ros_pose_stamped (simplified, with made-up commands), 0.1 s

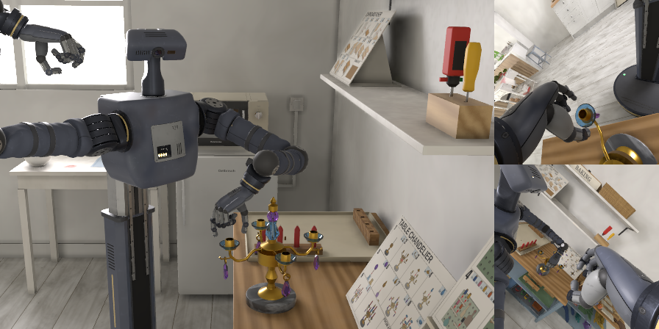R 220 -381 689, 17 30 -94, 47 81 34, 13, tips 18 27 107, 18 67 108, 6 43 74, -10 40 66, -22 39 60. L 413 -28 235, 1 3 -100, 55 83 3, 45, tips 15 -6 124, 15 -88 125, 7 -44 74, -10 -41 66, -21 -39 60. Base. Camera 1444 -1076 829, -65 71 -26, 73 68 1
right_pose: {position: {x: 0.2196, y: -0.3810, z: 0.6890}, orientation: {x: 0.257, y: 0.951, z: 0.167, w: 0.043}}
right_gripper: {position: 0.0133}
right_thumb: {thumb_x: 0.0175, thumb_y: 0.0268, thumb_z: 0.1066}
right_index: {index_x: 0.0176, index_y: 0.0668, index_z: 0.1079}
right_middle: {middle_x: 0.0062, middle_y: 0.0434, middle_z: 0.0741}
right_ring: {ring_x: -0.0102, ring_y: 0.0402, ring_z: 0.0664}
right_little: {little_x: -0.0217, little_y: 0.0394, little_z: 0.0599}
left_pose: {position: {x: 0.4133, y: -0.0278, z: 0.2352}, orientation: {x: 0.287, y: 0.958, z: 0.015, w: 0.002}}
left_gripper: {position: 0.0450}
left_thumb: {thumb_x: 0.0153, thumb_y: -0.0057, thumb_z: 0.1242}
left_index: {index_x: 0.0148, index_y: -0.0878, index_z: 0.1254}
left_middle: {middle_x: 0.0066, middle_y: -0.0436, middle_z: 0.0744}
left_ring: {ring_x: -0.0097, ring_y: -0.0406, ring_z: 0.0657}
left_little: {little_x: -0.0212, little_y: -0.0391, little_z: 0.0596}
base: {forward: 0.0000, left: 0.0000, turn_left: 0.000}

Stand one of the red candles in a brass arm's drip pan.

right_pose: {position: {x: 0.2193, y: -0.3808, z: 0.6890}, orientation: {x: 0.257, y: 0.951, z: 0.167, w: 0.043}}
right_gripper: {position: 0.0132}
right_thumb: {thumb_x: 0.0175, thumb_y: 0.0267, thumb_z: 0.1068}
right_index: {index_x: 0.0176, index_y: 0.0667, index_z: 0.1078}
right_middle: {middle_x: 0.0062, middle_y: 0.0434, middle_z: 0.0743}
right_ring: {ring_x: -0.0102, ring_y: 0.0402, ring_z: 0.0660}
right_little: {little_x: -0.0214, little_y: 0.0394, little_z: 0.0600}
left_pose: {position: {x: 0.4050, y: -0.0033, z: 0.2680}, orientation: {x: 0.283, y: 0.959, z: 0.013, w: -0.002}}
left_gripper: {position: 0.0402}
left_thumb: {thumb_x: 0.0153, thumb_y: -0.0117, thumb_z: 0.1242}
left_index: {index_x: 0.0158, index_y: -0.0828, index_z: 0.1254}
left_middle: {middle_x: 0.0066, middle_y: -0.0436, middle_z: 0.0734}
left_ring: {ring_x: -0.0097, ring_y: -0.0406, ring_z: 0.0658}
left_little: {little_x: -0.0216, little_y: -0.0389, little_z: 0.0596}
base: {forward: 0.0001, left: 0.0000, turn_left: 0.000}
